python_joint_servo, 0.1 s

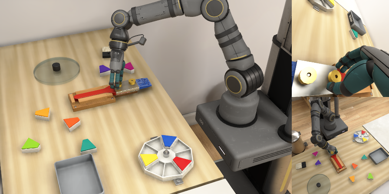R joints 71 29 44 88 18 69 -93, 453 -175 52, 0 0 -100, 58 82 0, 33, tips 13 17 104, 18 63 105, 3 62 105. Torso joints 348. Base. Camera 733 853 843, -27 -73 -63, -94 35 0
arm.servo_j([1.243, 0.502, 0.768, 1.533, 0.323, 1.203, -1.615])
arm.gripper.move(0.033)
arm.move_thumb(0.013, 0.017, 0.104)
arm.move_index(0.018, 0.063, 0.105)
arm.move_middle(0.003, 0.062, 0.105)
torso.move(0.348)
base.move(0.000, 0.000, 0.000)

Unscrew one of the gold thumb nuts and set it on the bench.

arm.servo_j([1.301, 0.214, 0.729, 1.851, 0.524, 0.803, -1.256])
arm.gripper.move(0.037)
arm.move_thumb(0.013, 0.014, 0.104)
arm.move_index(0.018, 0.065, 0.105)
arm.move_middle(0.003, 0.063, 0.105)
